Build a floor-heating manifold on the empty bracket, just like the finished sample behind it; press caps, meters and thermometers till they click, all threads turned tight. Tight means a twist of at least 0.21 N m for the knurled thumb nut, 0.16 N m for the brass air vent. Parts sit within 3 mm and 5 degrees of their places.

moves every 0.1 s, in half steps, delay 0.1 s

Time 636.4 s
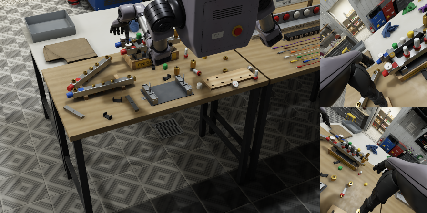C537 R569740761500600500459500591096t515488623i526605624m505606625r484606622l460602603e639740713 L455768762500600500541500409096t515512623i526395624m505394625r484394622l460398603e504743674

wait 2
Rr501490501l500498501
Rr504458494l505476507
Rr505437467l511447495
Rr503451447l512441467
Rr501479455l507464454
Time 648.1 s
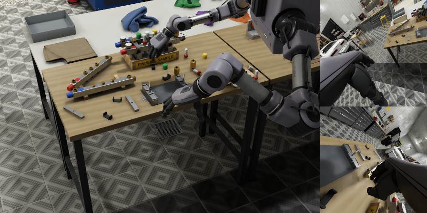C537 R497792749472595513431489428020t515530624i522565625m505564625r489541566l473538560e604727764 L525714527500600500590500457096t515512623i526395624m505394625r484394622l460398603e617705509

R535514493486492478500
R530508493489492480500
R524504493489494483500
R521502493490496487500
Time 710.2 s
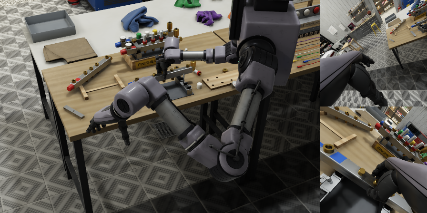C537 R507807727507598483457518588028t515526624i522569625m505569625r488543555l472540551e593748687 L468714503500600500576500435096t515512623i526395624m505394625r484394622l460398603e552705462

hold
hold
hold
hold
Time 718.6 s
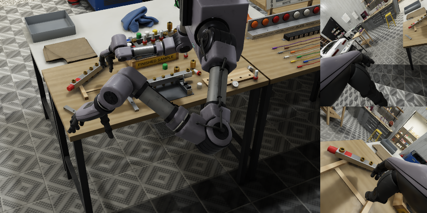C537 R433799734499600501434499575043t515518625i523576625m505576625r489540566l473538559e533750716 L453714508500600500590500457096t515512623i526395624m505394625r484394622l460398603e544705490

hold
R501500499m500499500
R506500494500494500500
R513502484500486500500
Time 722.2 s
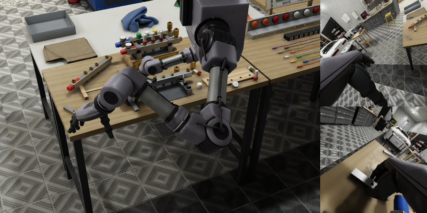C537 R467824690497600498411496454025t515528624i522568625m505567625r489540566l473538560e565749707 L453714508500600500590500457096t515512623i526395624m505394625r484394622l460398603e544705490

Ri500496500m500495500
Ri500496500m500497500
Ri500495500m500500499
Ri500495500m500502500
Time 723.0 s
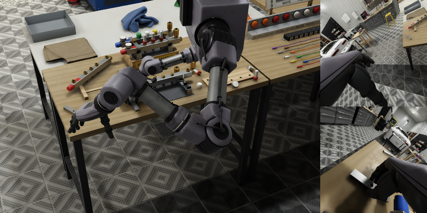C537 R467824690497600499411496454020t515526624i522561625m505561625r489540566l473538560e565749707 L453714508500600500590500457096t515512623i526395624m505394625r484394622l460398603e544705490

R500500500i499491497r500500497l500500497
Ri499490497m500491497r500500497l500500498
Rl500500498
Rr500500497l500500498
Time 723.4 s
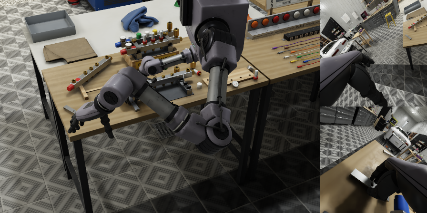C537 R467824690497600499411496454017t515528624i522560625m505560625r489540562l473538556e565749707 L453714508500600500590500457096t515512623i526395624m505394625r484394622l460398603e544705490

Rt502517495l500501498
Rr500501497l500501498
R503498500
R501492499m500492496r500501498l500501498
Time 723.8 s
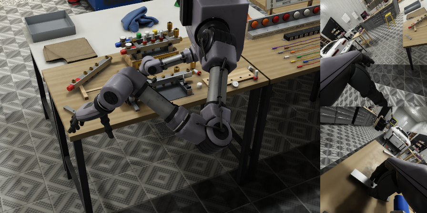C537 R467824690497600499411496454017t515528624i522560625m505559625r489540559l473539553e565749707 L453714508500600500590500457096t515512623i526395624m505394625r484394622l460398603e544705490

R499486499
R493482499
R491484497r500501499l500501499
R490488496
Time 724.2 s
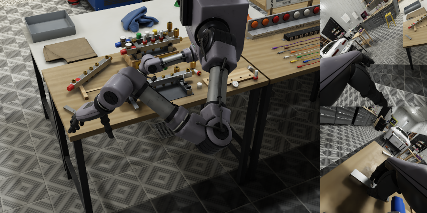C537 R467822690497600499411496454017t515528624i522560625m505559625r488541557l472540551e566748707 L453714508500600500590500457096t515512623i526395624m505394625r484394622l460398603e544705490

R490492496
R494496497
hold
hold
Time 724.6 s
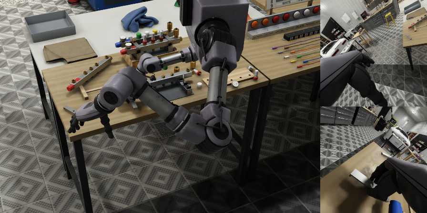C537 R465820689497600499411496454017t515528624i522560625m505559625r488542556l472540551e565749707 L453714508500600500590500457096t515512623i526395624m505394625r484394622l460398603e544705490

hold
R499494501
R499486501
R500468500
R500452500
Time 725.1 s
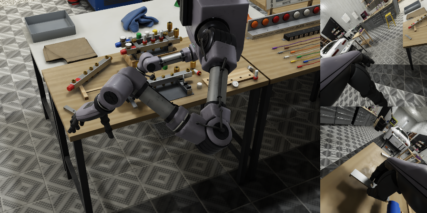C537 R465818689497600499411496454017t515528624i522560625m505559625r488542556l472540551e565748707 L453714508500600500590500457096t515512623i526395624m505394625r484394622l460398603e544705490

R499444499
R494446497
R483466492
R470496488500500497500
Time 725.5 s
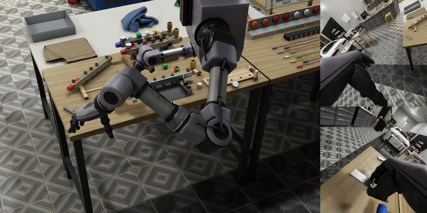C537 R465808689496600499411496454017t515528624i522560625m505559625r488542556l472540551e566746711 L453714508500600500590500457096t515512623i526395624m505394625r484394622l460398603e544705490

R457530481
R453554479
R460562481501498499500
R470556485
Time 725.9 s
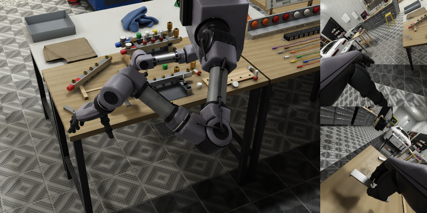C537 R456815685498600499411498454017t515528624i522560625m505559625r488542556l472540551e558752704 L453714508500600500590500457096t515512623i526395624m505394625r484394622l460398603e544705490

R483540492
R494522497
R499506501
hold
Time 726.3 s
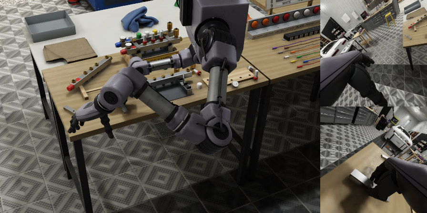C537 R453822684498600499411498453017t515528624i522560625m505559625r488542556l472540551e552755698 L453714508500600500590500457096t515512623i526395624m505394625r484394622l460398603e544705490

hold
R500500500
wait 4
Rt503517495r500501500
hold
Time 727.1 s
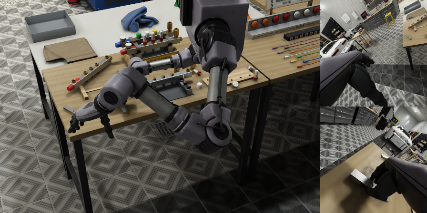C537 R452822684498600499411498454017t515528624i522560625m505559625r488542556l472540551e552755698 L453714508500600500590500457096t515512623i526395624m505394625r484394622l460398603e544705490

hold
R500500500
R500502500
R500506500
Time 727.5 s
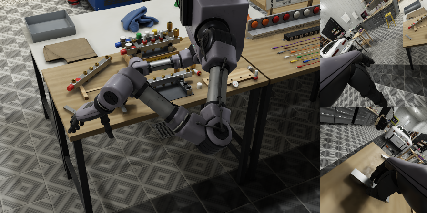C537 R452822684498600499411498454017t516528624i522560625m505559625r488543556l472540551e552755698 L453714508500600500590500457096t515512623i526395624m505394625r484394622l460398603e544705490

R500508500
R500510500
R500510500
R500508500
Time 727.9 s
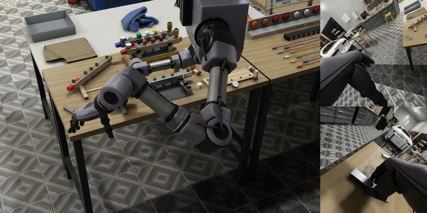C537 R453824684498600499411498454017t516528624i522560625m505559625r488543556l472540551e552755698 L453714508500600500590500457096t515512623i526395624m505394625r484394622l460398603e544705490

R500498500
hold
hold
R500500500
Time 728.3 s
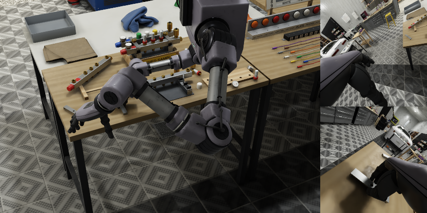C537 R453824683498600499411498454017t516527624i522560625m505559624r488543556l472540551e552755698 L453714508500600500590500457096t515512623i526395624m505394625r484394622l460398603e544705490

hold
Rt500517495
Rt500513497i499493498m500495498
R500502500t500504499i500498499m500498499
Rt501500500i500501500m500501500
Rt501499500
Ri500501500m500501500
Rt500499500i500501500m500501500
Rt500497500i500503500m500503500
R500496500t500494500i501508500m500509500r500499503l500499502
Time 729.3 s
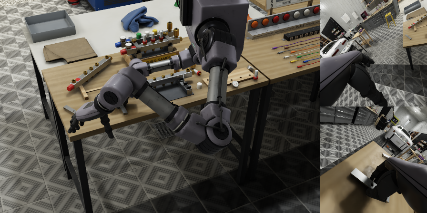C537 R453824683498600499411498454022t516525625i522562625m505561625r488543556l472540551e552755697 L453714508500600500590500457096t515512623i526395624m505394625r484394622l460398603e544705490

R500490500t499495500i501509500m500509500r500498506l501498505
R500478500t499498500r500497507l501497506
R500464500t499501500m500503501r500498506l500499505
R500448500t500502500r500499504l500500504
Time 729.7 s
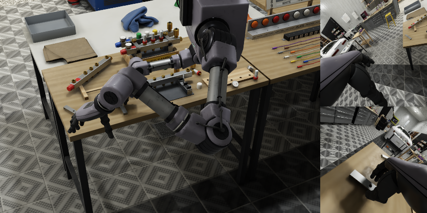C537 R453821683498600499411498454036t515520625i523571625m505570625r489540563l473538556e552755698 L453714508500600500590500457096t515512623i526395624m505394625r484394622l460398603e544705490

R500436500t500502500m500501500
R500430500
R500430500r500500501
R500434500
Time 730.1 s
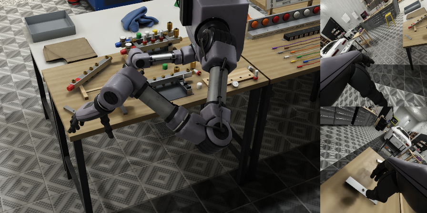C537 R453807683498600499411498454034t515522625i523571625m505571625r489540565l473538559e554753701 L453714508500600500590500457096t515512623i526395624m505394625r484394622l460398603e544705490

R500442500
R500460500
R500478500
hold
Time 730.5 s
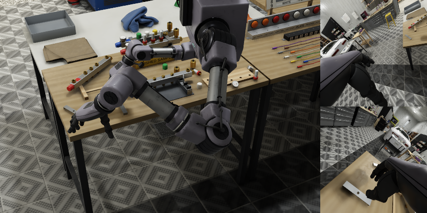C537 R453797683498600499411498454034t515522625i523571625m505571625r489540566l473538559e554752705 L453714508500600500590500457096t515512623i526395624m505394625r484394622l460398603e544705490

hold
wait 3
R497500500
hold
hold
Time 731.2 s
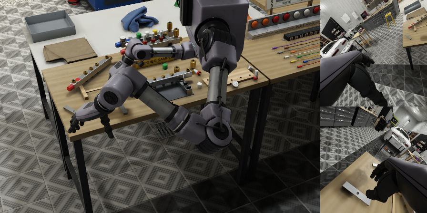C537 R453796683498600499411498454034t515522625i523571625m505571625r489540566l473538559e554752706 L453714508500600500590500457096t515512623i526395624m505394625r484394622l460398603e544705490

hold
B499500499
B493501490
B481502473
B468503455
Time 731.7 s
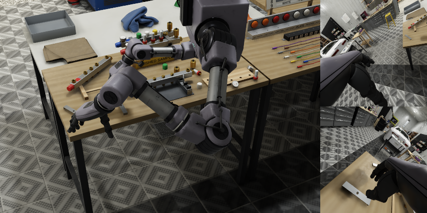C537 R453796684498600499411498454034t515522625i523571625m505571625r489540566l473538559e556752706 L452714509500600500590500456096t515512623i526395624m505394625r484394622l460398603e544705490

B459504442
B456505438
B458505440
B466504451
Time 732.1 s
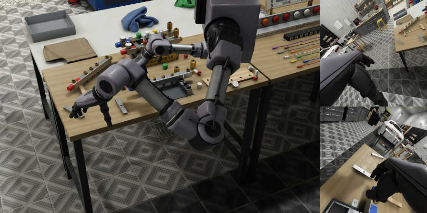C537 R475796698498600499406498466034t515522625i523571625m505571625r489540566l473538559e583752705 L451714524500600500583500444096t515512623i526395624m505394625r484394622l460398603e539706494

B478503467
B491501487
hold
hold
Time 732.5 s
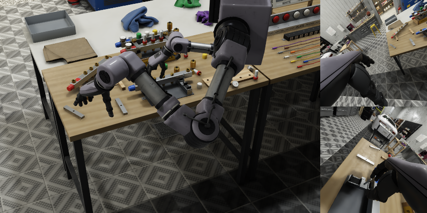C537 R499797707498600500402498479034t515522625i523571625m505571625r489540566l473538559e602752702 L452714538500600500575500434096t515512623i526395624m505394625r484394622l460398603e536705497

hold
hold
hold
R507500501500506500500t500496500i500504500m500504500
R517500506500512500500t500494500i501506500m500506500
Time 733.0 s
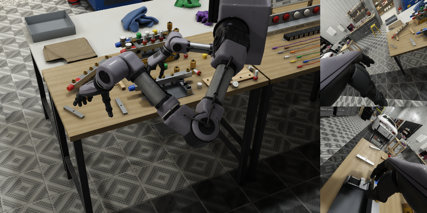C537 R498796707498600500402498478034t515522625i523571625m505571625r489540566l473538559e601752702 L452714538500600500576500435096t515512623i526395624m505394625r484394622l460398603e536705497

R537500511500526500500
R554500519500542500500
R569502521500554500500
R574502525501558499500
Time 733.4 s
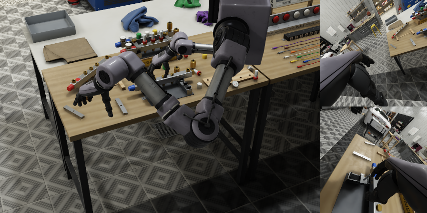C537 R505796710498600500400498497045t515517625i523577625m505577625r489540566l473538559e610750700 L452714538500600500576500435096t515512623i526395624m505394625r484394622l460398603e536705497

R577502525501560499500
R579502528500562500500
R578502526500560500500
R578500526501560499500
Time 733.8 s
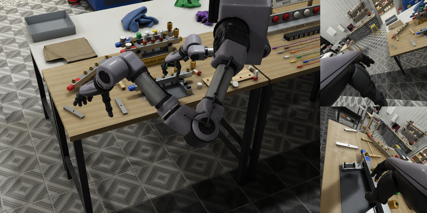C537 R521797715499600500408499540046t515517625i523577625m505577625r489540566l473538559e624744693 L452714538500600500576500435096t515512623i526395624m505394625r484394622l460398603e536705497

R581502526500564497500
R579504525500562497500
R579512528501562499500
R578524526501560499500
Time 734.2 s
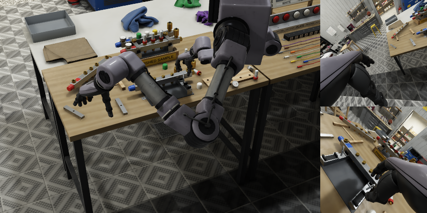C537 R537797720500600500434500575046t515517625i523577625m505577625r489540566l473538559e634737688 L452714538500600500576500435096t515512623i526395624m505394625r484394622l460398603e536705497

R571544525500556500500
R564560521500552500500
R555566518500542497500
R538560512500530497500
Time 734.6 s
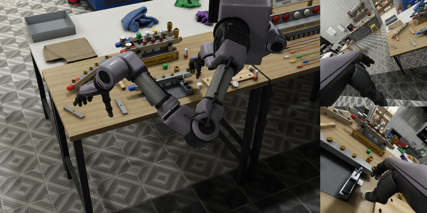C537 R550803725499600500465500594046t515517625i523577625m505577625r489540566l473538559e638734687 L452714538500600500576500435096t515512623i526395624m505394625r484394622l460398603e536705497

R520542508500516500500
R509524503500506500500
hold
hold
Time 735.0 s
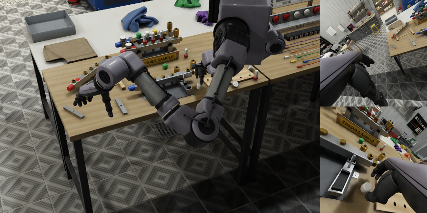C537 R558814727500600500483500599046t515517625i523577625m505577625r489540566l473538559e636735687 L452714538500600500576500435096t515512623i526395624m505394625r484394622l460398603e536705497

hold
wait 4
R499506499
R499512499500502500500t500503500i500498500m500499500
R499524499t500502500i500499500
